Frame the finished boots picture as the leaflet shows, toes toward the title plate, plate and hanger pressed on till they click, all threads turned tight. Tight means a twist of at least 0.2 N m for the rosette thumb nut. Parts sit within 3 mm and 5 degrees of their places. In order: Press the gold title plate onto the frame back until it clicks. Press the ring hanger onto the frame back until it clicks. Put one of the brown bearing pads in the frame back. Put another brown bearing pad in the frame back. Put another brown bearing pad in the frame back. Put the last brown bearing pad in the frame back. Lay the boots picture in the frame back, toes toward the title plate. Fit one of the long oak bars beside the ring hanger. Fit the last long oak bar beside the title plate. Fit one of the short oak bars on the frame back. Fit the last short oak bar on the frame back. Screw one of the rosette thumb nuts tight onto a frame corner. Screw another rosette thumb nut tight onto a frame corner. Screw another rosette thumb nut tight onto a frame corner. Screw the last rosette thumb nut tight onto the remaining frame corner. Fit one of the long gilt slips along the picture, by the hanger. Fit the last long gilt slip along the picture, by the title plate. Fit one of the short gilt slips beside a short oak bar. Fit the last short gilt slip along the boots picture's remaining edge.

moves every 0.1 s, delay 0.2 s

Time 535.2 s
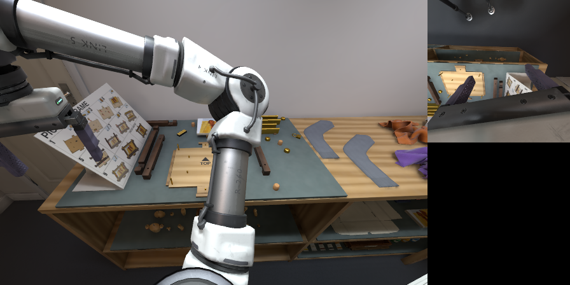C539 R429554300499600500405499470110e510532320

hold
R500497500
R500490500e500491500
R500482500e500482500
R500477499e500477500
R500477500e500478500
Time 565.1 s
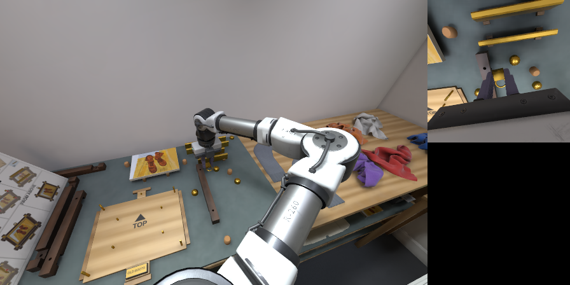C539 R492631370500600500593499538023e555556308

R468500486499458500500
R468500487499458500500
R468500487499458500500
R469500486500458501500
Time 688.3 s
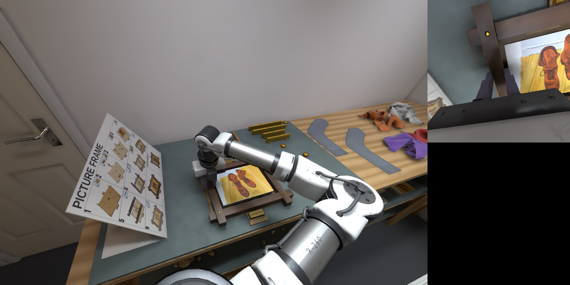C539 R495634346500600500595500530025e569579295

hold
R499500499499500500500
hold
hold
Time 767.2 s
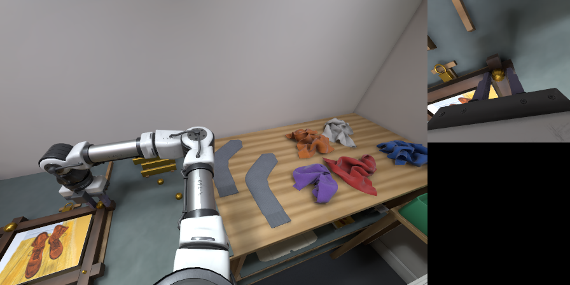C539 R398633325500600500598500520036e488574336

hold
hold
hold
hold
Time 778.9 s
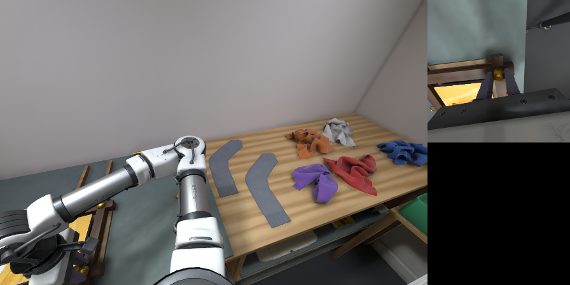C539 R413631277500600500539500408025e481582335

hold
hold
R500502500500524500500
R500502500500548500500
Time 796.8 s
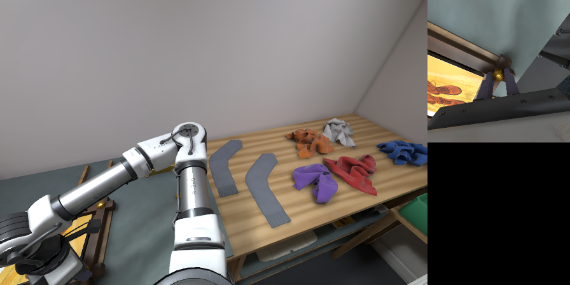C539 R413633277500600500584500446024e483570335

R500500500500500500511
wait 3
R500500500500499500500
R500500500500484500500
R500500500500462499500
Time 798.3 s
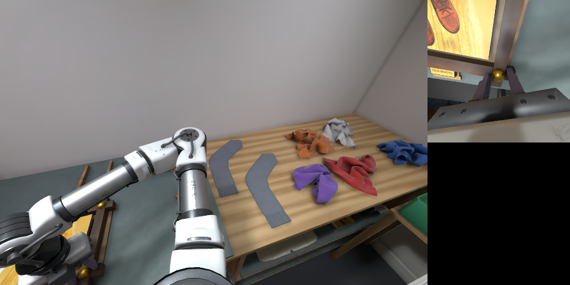C539 R413633277500600500567500574035e482574335

R500500500500441500500
R500500500500441500500
R500500500500441500500
R500500500499441500500e500508500
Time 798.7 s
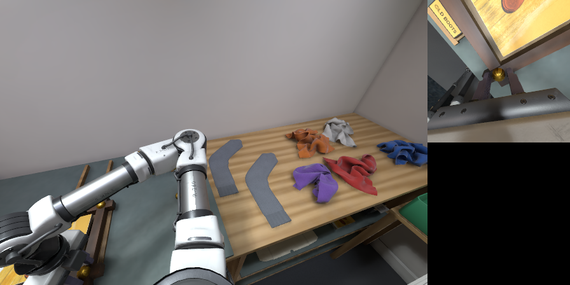C539 R413633277500600500489500599035e482576335

R500500500499441500500
R500501500500442500500
R500501500500442500500e498505499
R500500500500441499500
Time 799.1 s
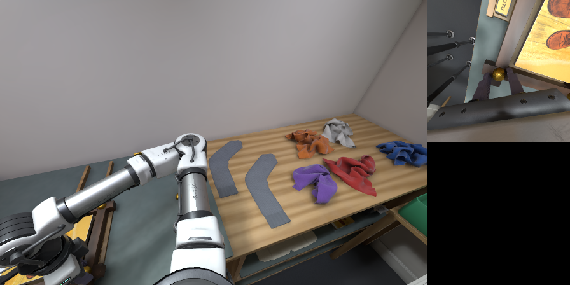C539 R413634277500600500418500558035e482579335

R500500500500441500500
R500500500500441500500e499503500
R500500500500441500500
R500500500500441499500
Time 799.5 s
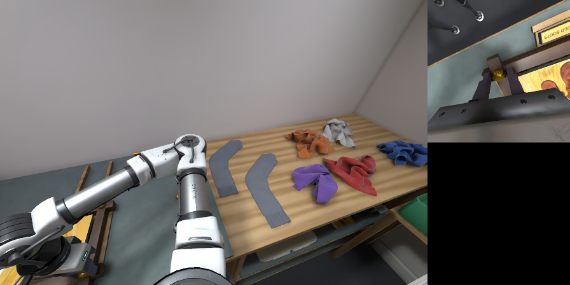C539 R413634277500600500403500477035e482580335

R500499500500442499500e500506501
R500500500499442500500
R499500500499441500500
R500500500500441500465
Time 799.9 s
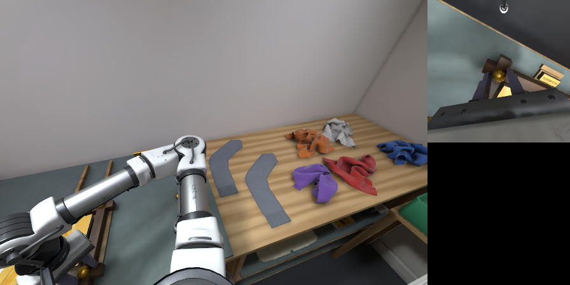C539 R413633277500600500443501418035e482581335

R500500500500456500500
R500500500500479500500
hold
R500500500
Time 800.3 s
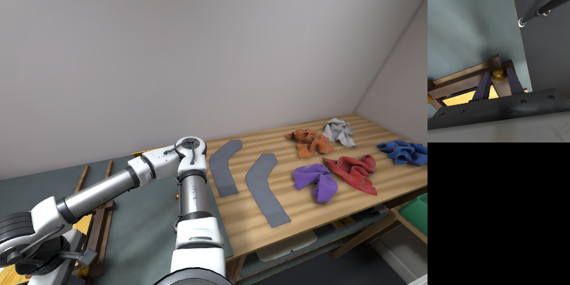C539 R413633277500600500521500402035e482582335

hold
hold
R500500500500515500500
R500500500500539500500
R500500500501555500500e499498500
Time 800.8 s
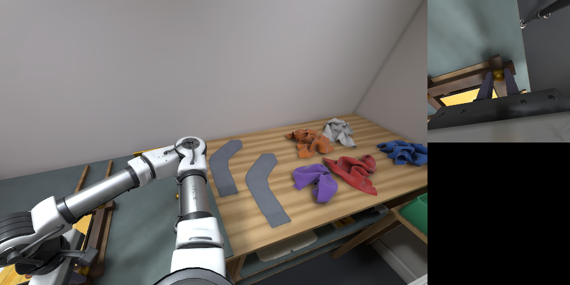C539 R413633277500600500522500402024e482582335

R500500500501560500500
R500500500501561500500
R500500501501562500500
R500500501501562500500
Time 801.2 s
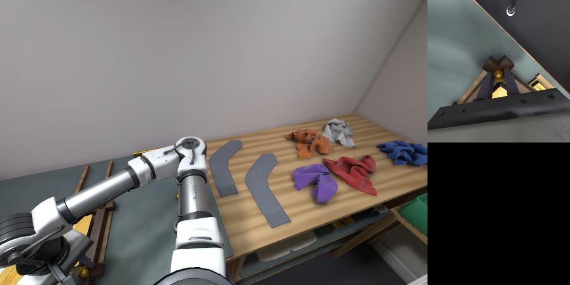C539 R413634277500600500456500410024e482582335

R500500501501561500500e500499501
R500500501501561500500
R500500501501561500500
R501500501501562500500
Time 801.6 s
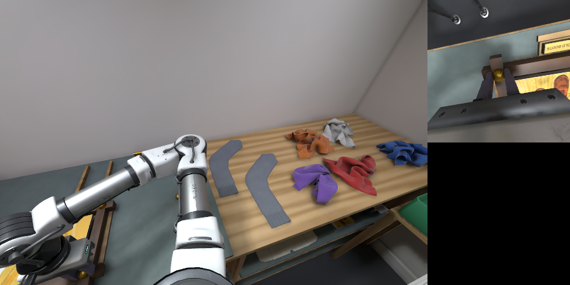C539 R413634277500600500403500477024e482581335

R501500501501562500500
R501500501501561499500
R501500501501561499500e499495500
R501500501501561500500
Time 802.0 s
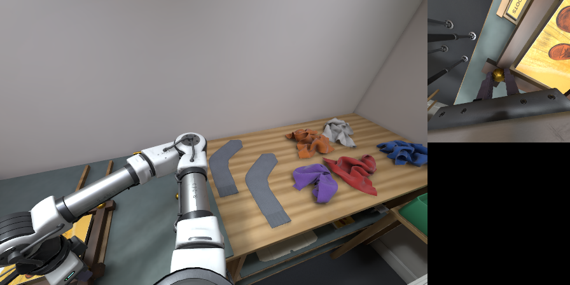C539 R413633277499600500421500561024e483579335

R501500501501562500500
R501500500501562500500
R501500500501561500500e498496499
R501500500501561499500
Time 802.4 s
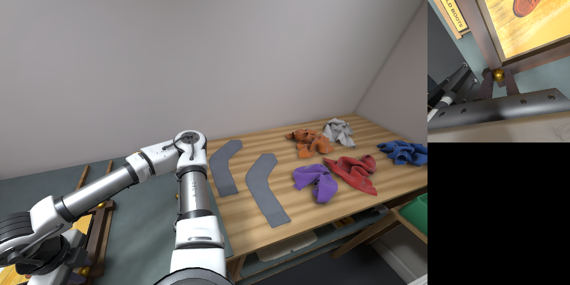C539 R413633277500600500496500600024e483576335

R501500500501561499500
R501500500501556500500
R501500500501549500500
R501500500500544500500
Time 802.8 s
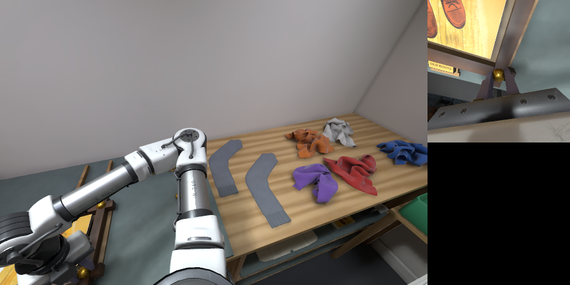C539 R413633277500600500575500567024e482574335

R501500500500541499500e501498501
R501500500500531499500
R501500500500516500500
hold
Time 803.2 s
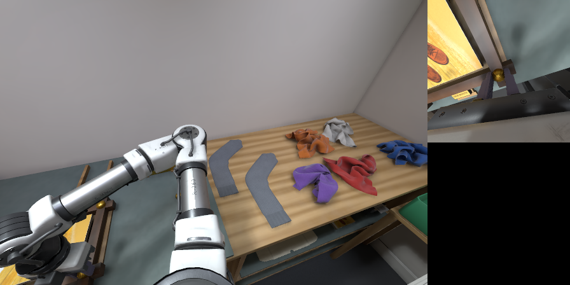C539 R413633277500600500600500507024e483572335

hold
R501500500500501499514
hold
hold
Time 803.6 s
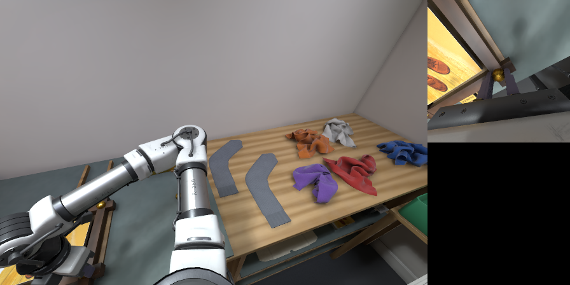C539 R413634277499600500600501494024e483572335

hold
hold
hold
R500493500
R500486503500499500508
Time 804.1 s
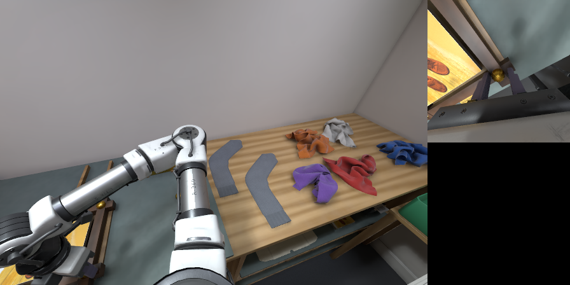C539 R413634277500600500600500494038e482572335

R500487517500496500500
R501492533500492500500
R502497546500487500500
R503500553500482500500
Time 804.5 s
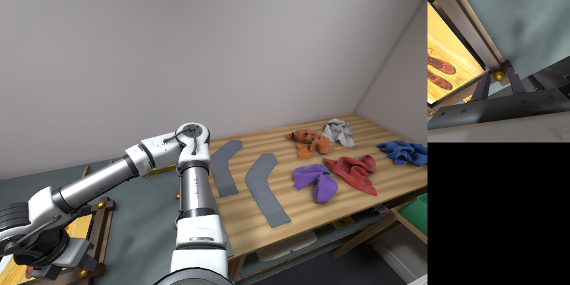C539 R413630280500600500600500496039e485570335

R503503556500480500500e531512501
R503504557500481500500
R505505556500481500500
R510504555500481500500
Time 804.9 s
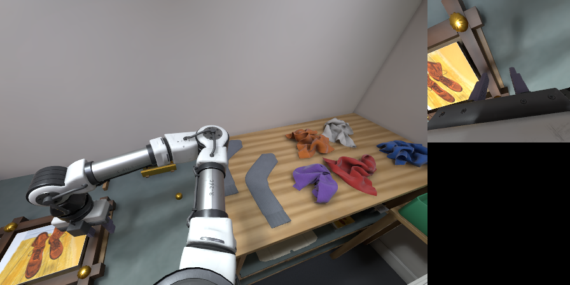C539 R414629304500600500597500522046e498573336

R519504551500479500500
R529503546501478500500
R540502537501478500500
R547501527500478500500e548506487
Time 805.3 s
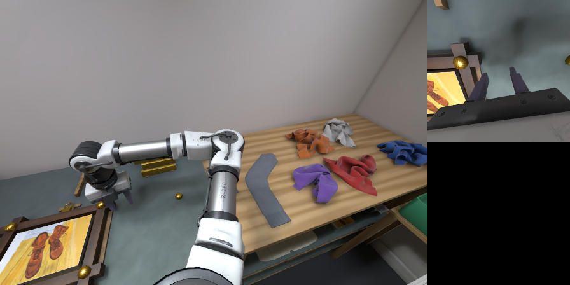C539 R419631323500600499589500546046e508576335

R552501517500479500500
R555500510500481500500
R556500507500482500500
R554500506500483500500
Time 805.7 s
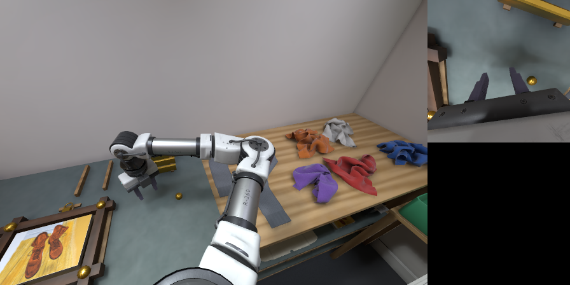C539 R440631336500600500568500573046e527578329

R545500505500486500500
R532500504500490500500
R517500502500494499500
hold
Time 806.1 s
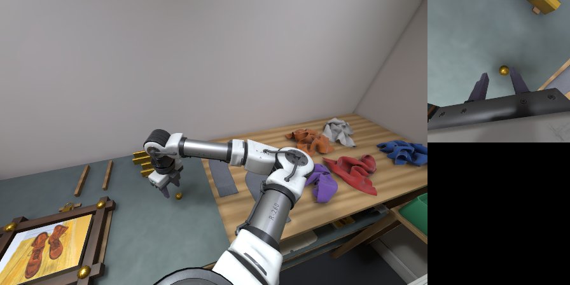C539 R461631339499600500550500586046e548578318

hold
hold
R501506500499500500500e501508500
R501513501
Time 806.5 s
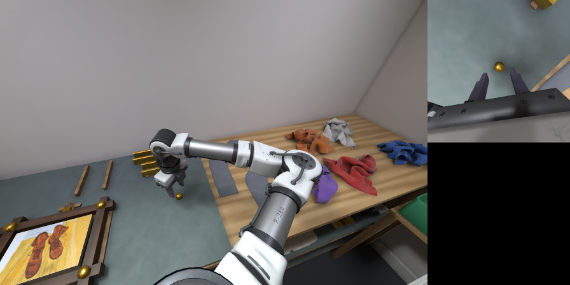C539 R464631339500600501547499588046e551578316

R500519501
R500522500
R500519499
R500514499
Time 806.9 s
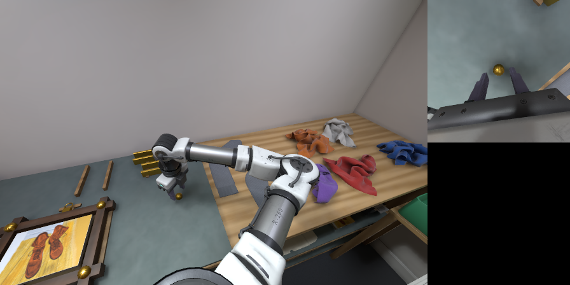C539 R464637339500600500547500588046e551582316

R500507500
hold
hold
hold
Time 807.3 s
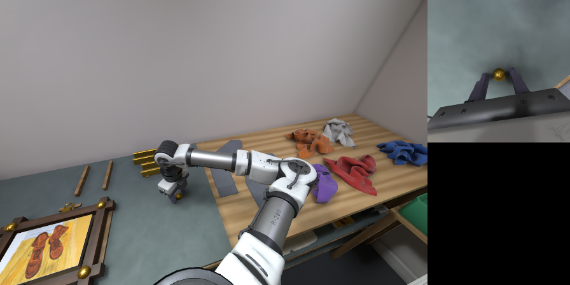C539 R464642339500600500547500588046e551585315

R500500500500500500460
R500500500500500500460
R500500500500500500460
hold
R500500500500500500460
R500500500500500500472
hold
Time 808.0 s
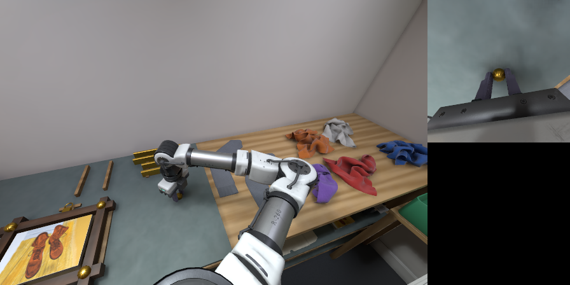C539 R464642339500600500547500588026e551585316

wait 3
R499492500
R498483498
R491476493500498500500
R483475488500493500500
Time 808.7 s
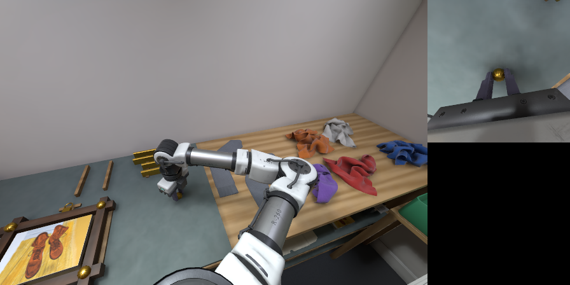C539 R464640339500600500547500588025e551584316

R475480483500479500500
R471487480500466500500
R466493476500459500500e471500519
R461496473499457500500
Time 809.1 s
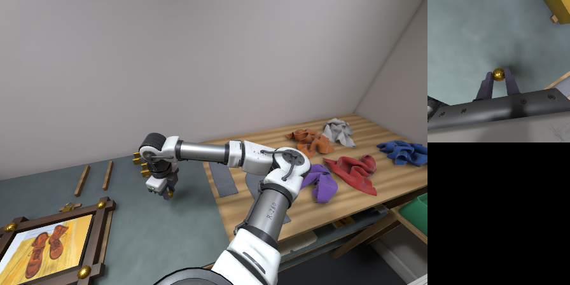C539 R456631333500600500528500596025e546579319

R458498470499457500500
R457498470500458501500
R456498469500458501500
R456499469500457501500
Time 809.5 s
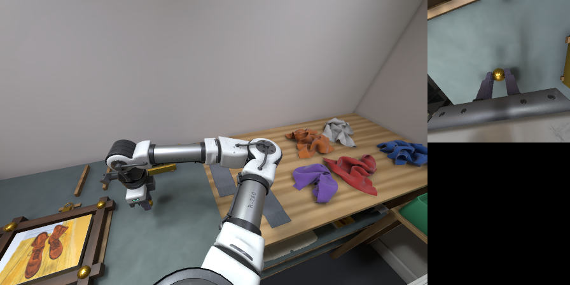C539 R440629322501600500467500595025e531578328

R456499470500457500500
R456499470500458500500e446504510
R456498469500458500500
R456499469499457500500
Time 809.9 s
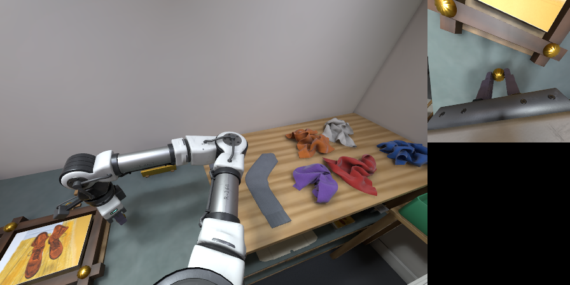C539 R423629311500600500423500564025e510578334

R456499470500457500500
R456499469500458501500
R456498469500458501500
R456499469499457500500
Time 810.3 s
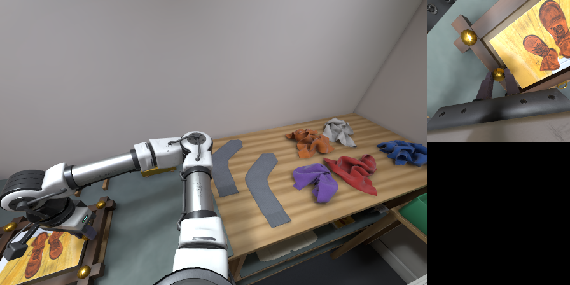C539 R403628296500600501400500500025e486578336

R456499469500457500500
R457499469500458500500
R457499470500458500500
R456499470500457500500
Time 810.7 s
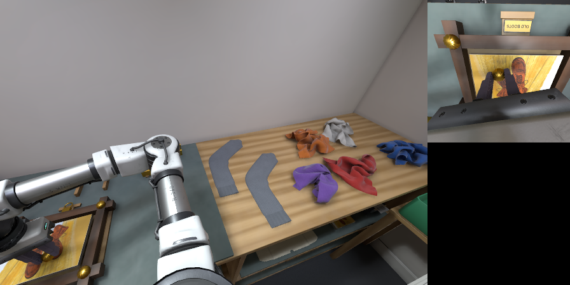C539 R384628283500600500419500442025e464577331

R456499469500457501500e456503474
R456499469500457501500
R456499470500457500500
R457499471500459500500
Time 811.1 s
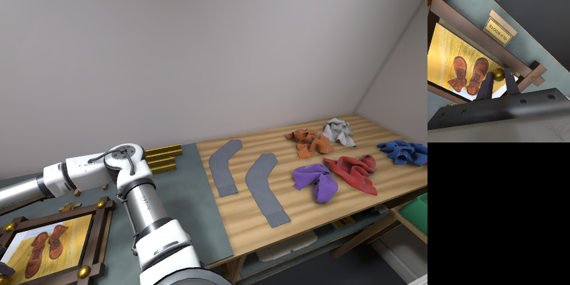C539 R366627270500600500467500406025e444577321

R465499475500466500500
R475499482500475501500
R487499491500486501500
R495499498
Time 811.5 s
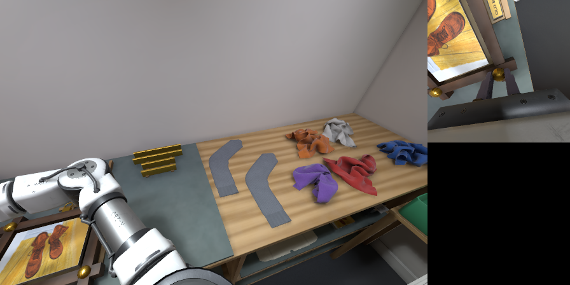C539 R351627260501600500516500401025e428577307

hold
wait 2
R501501500
R503502500
R505502500
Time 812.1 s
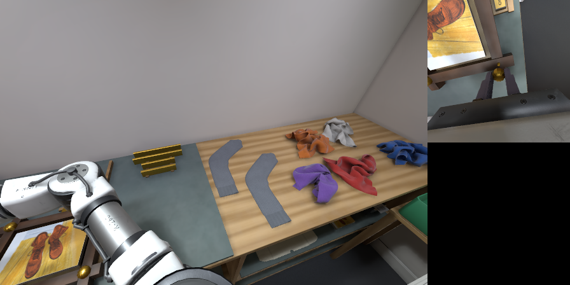C539 R348627257499600500528500404025e425576304

R506502501
R505502501499500499500
R505502501
R504503500
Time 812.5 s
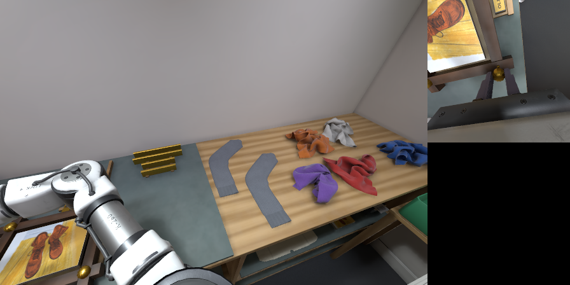C539 R349628257499600500528501404025e426577305

R504504500
R502505500
R501505500
R500505500
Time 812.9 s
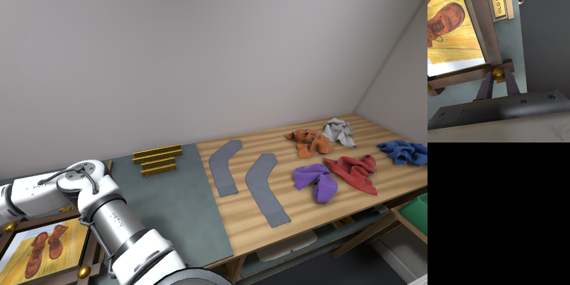C539 R351629258500600500528499404025e427578306

R500505500
R500504500
hold
hold
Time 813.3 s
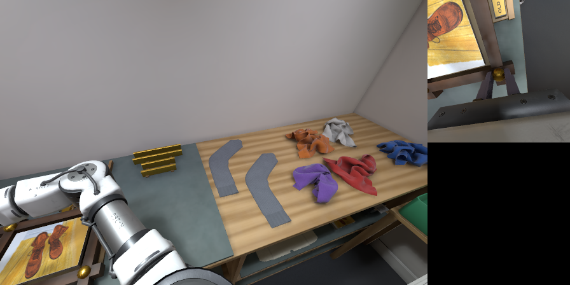C539 R351631258500600499528499404025e427579307

R500500500500524500500
R500500500501549500500
R500500500501560500500e500503500
R500500500501560500500
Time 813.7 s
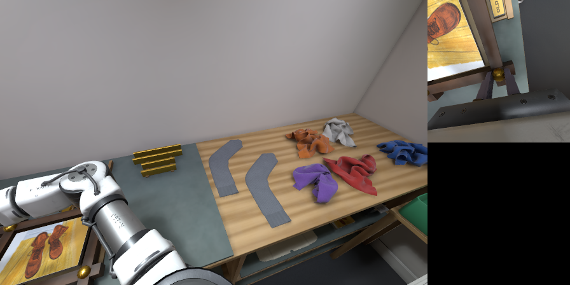C539 R351632258500600499516499401025e427579307

R500500500501561500500
R500500500501561500500
R500500500501561500500
R500500500501561500500
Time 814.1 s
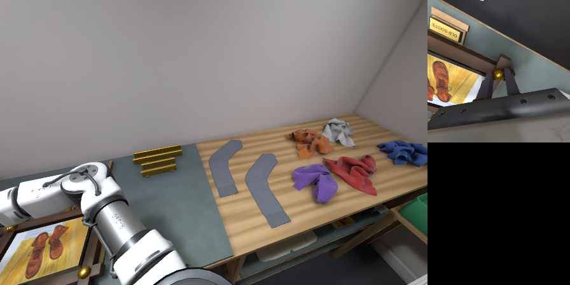C539 R351632258500600499435500424025e427580307

R500500500501561500500
R500500500501561500500
R500500500501561500500
R501500500501561500500e500503500
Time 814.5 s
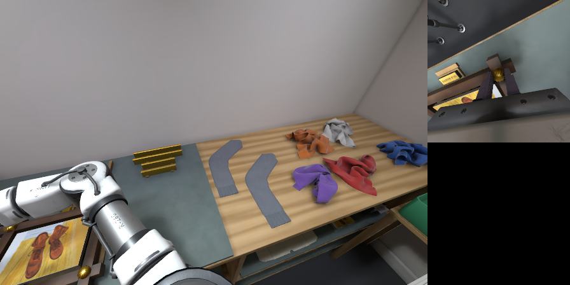C539 R351632258500600500400500501025e427579307

R501500500501560500500
R501500500501560500500
R501500500501561500500
R501500500501561500500
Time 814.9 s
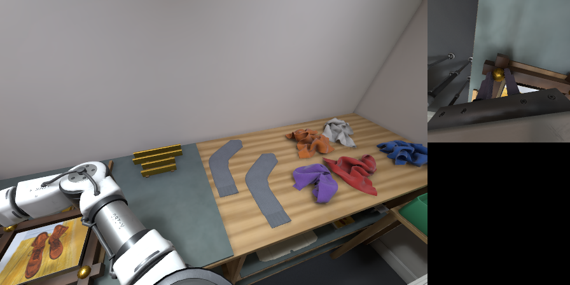C539 R351632258500600500429501570025e427579307

R501500500501561500500
R501500500501561500500
R501500500501561500500
R501500500501561500500e500501500
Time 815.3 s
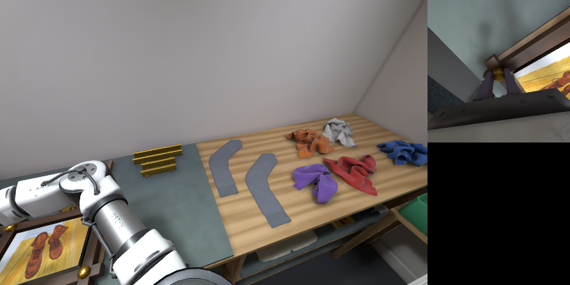C539 R351632258500600499519501598025e427579307

R501500500501561500500
R501500500501561499500
R501500499501561499500
R501500499501561500500
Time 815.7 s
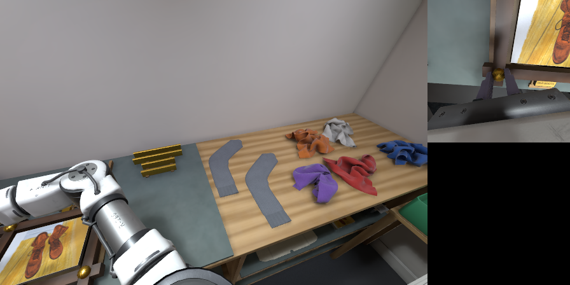C539 R351632258499600500588501548025e427578307

R500500499500561500500e500503500
R500500500500557500500
R500500500500536500500
R500500500500514500500
